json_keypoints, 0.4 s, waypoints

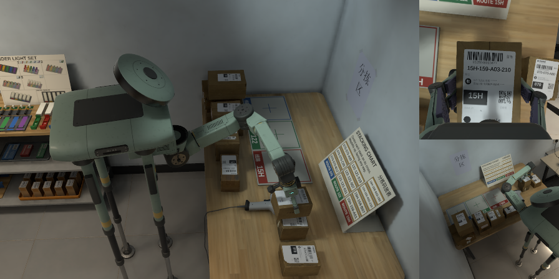R 671 -346 193, 30 -2 -95, -8 -100 -1, 99. Base. Camera 126 -1177 1438, 16 71 -69, 97 -22 -1
{"arm": {"points": [634.7, -343.6, 307.0, 675.5, -286.4, 193.0, 666.2, -404.9, 192.2]}, "base": [0.0, 0.0, 0.000]}

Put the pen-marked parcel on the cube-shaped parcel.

{"arm": {"points": [646.4, -364.9, 307.2, 692.9, -314.9, 193.2, 673.1, -427.3, 192.9]}, "base": [-0.2, 0.2, 0.000]}
